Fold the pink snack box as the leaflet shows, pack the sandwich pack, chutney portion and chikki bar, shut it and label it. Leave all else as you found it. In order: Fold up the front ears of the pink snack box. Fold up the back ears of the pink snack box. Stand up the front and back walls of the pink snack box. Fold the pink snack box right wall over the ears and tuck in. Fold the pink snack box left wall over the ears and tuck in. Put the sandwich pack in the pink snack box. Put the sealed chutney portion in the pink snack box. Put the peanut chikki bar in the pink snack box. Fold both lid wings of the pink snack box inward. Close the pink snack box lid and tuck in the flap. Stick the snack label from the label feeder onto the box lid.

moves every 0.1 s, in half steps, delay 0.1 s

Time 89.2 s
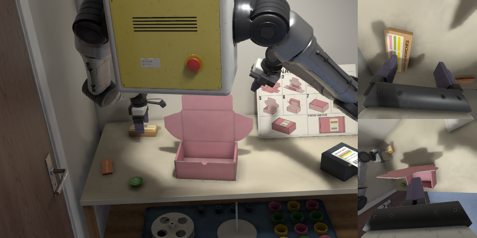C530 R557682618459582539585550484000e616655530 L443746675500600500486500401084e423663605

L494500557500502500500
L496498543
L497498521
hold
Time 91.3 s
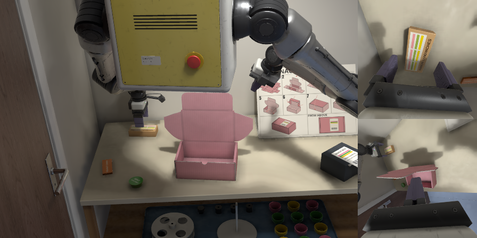C530 R557681618459582539585550485000e619653531 L443746684500600500484500401084e425660615

R502500469 L505500474500502500500 B515503503
R506500467 L507502471 B515503503
R503500467e516482474 L506500473 B514503503
R502500472500502500500e513482477 L505500477 B513503504
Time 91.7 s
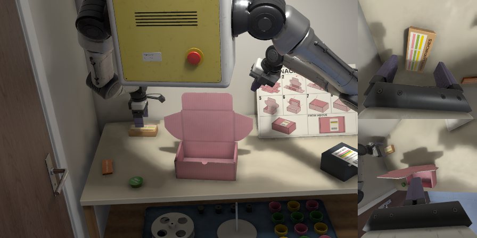C530 R557682618459582539585550484000e622650533 L443746684500600500484500401084e420664614

R500500476 L503500479500502500500 B512502503
R502502480 L504500481 B510501502
R504500484 L507502487 B507501501
R501500487 L502502491 B505501501
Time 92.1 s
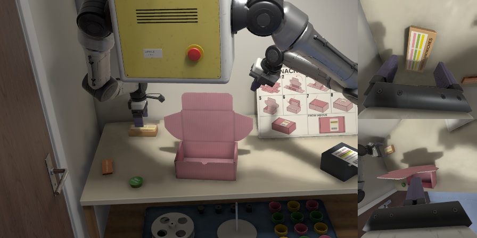C530 R557682619459582539585550484000e624647534 L443745685500600500484500401084e417666615

hold
hold
hold
L500536497
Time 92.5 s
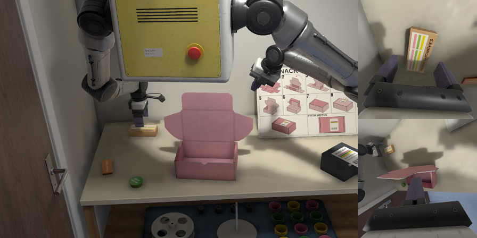C530 R557682618459582539585550484000e624647534 L443746685500600500484500401084e417666615

L501568499500500500471
L503564497
L501538499
L497516500
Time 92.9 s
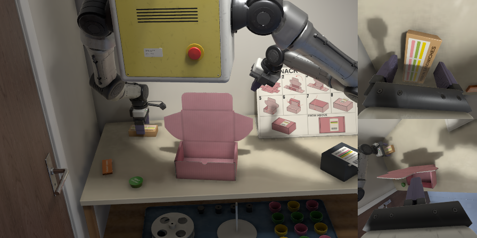C530 R557682618459582539585550484000e624647534 L443757684500600500484500401084e426665619

L500506500
hold
hold
hold
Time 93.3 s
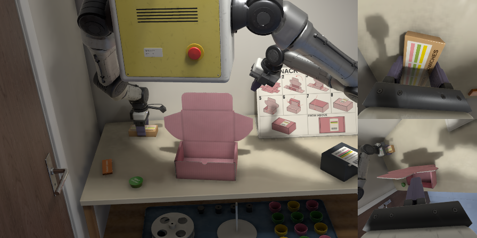C530 R557682618459582539585550484000e624647534 L443758684500600500484500401058e427665620

L500478500
L500454500500500500497
L497434500
L497420500
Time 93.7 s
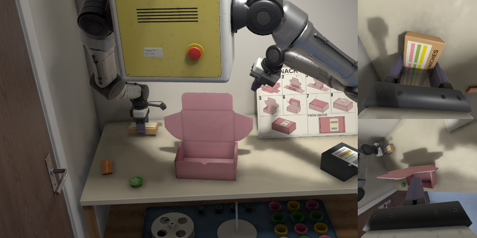C530 R557682618458582539585550484000e624647534 L443752684500600500484500401057e420666616

L500412500
L500416500
L500432500
L500450500
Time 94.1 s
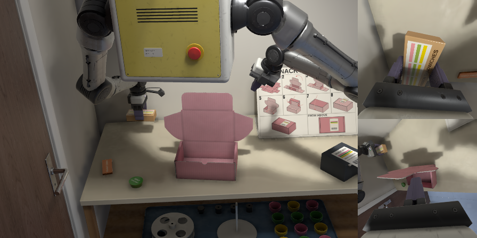C530 R557682618458582539585550484000e624647534 L443734684500600500484500401057e410666612

L500474500
hold
hold
hold
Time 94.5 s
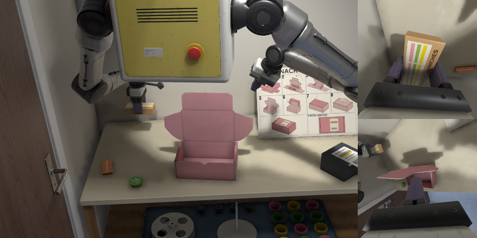C530 R557682618459582539585550484000e624647534 L443729684500600500484500401057e409665612

L501500499
L503502494500496500500
L505504488500490500500
L509506481500482500500
L513508474500474497500
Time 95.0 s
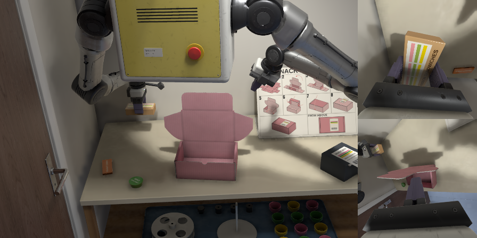C530 R557682618459582539585550484000e624647534 L443730683500600500490500401057e409667610

L514512464500468497500
L517512455499460499500
L518512451499454499500
L518512446499448499500
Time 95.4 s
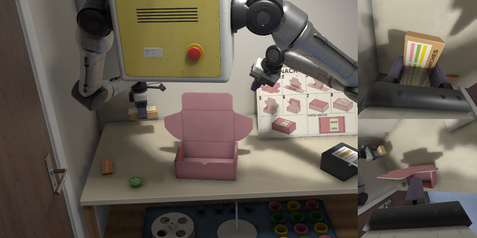C530 R557682618458582539585550484000e624647534 L447732675502600499516499401057e410671602

L513512441499442499500
L513510439499438499500e503522440
L510506436497434500500e502520439
L505502436497432500500e503518435
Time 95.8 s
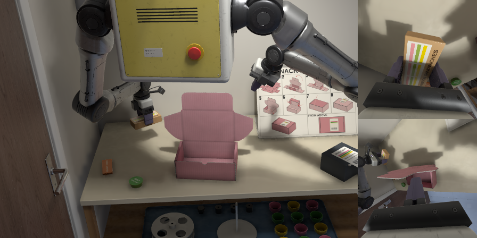C530 R557682618459582539585550484000e624647534 L450734662503600500556498417057e411676589

L502502436499430499500e506516432
L498500438497430500500e506514432
L493498439497432500500e504512433
L489494444499434501500e505508436
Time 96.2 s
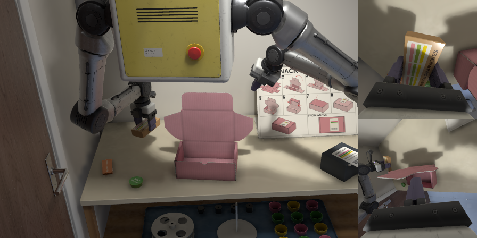C530 R557682618458582539585550484000e624647534 L450734648503600499590497456057e412679574

L488494448500438503500e503504440
L488494451499442504500e504502446
L487492458497448503500e504500452
L486492465499456501500e503500459
